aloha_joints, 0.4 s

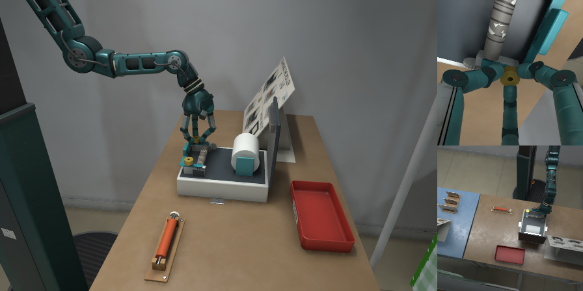R joints 74 18 76 -11 -59 -161, 193 -446 889, 0 5 -100, -1 100 5, 19, tips 0 -18 152, 16 9 152, -15 9 152. Torso joints 815. Base. Camera -606 -765 1353, 83 25 -50, 31 -95 2
[1.285, 0.321, 1.332, -0.196, -1.037, -2.817, 0.13, 0.000, -0.018, 0.152, 0.016, 0.009, 0.152, -0.015, 0.009, 0.152, 0.815, 0.000, 0.000, 0.000]

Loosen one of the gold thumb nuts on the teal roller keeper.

[1.270, 0.330, 1.323, -0.272, -1.067, -2.684, 0.13, 0.000, -0.019, 0.152, 0.017, 0.009, 0.152, -0.016, 0.009, 0.152, 0.815, 0.000, 0.000, 0.000]
